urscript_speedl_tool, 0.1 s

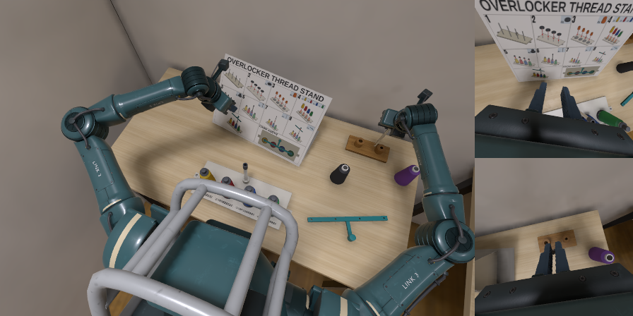R 469 754 471, 19 88 42, 92 -1 -40, 8. L -60 692 530, 35 88 31, 66 0 -75, 29. Base. Camera 963, -5 90 44, 100 5 0

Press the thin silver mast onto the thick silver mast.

speedl(in_tool([-0.095, -0.186, -0.104, 0.03, -0.02, -0.05]), a=5) # right
rq_move(255) # right
speedl(in_tool([0.000, 0.000, 0.000, 0.00, 0.00, 0.00]), a=5) # left
rq_move(188) # left
set_base([0.000, 0.000, 0.00])
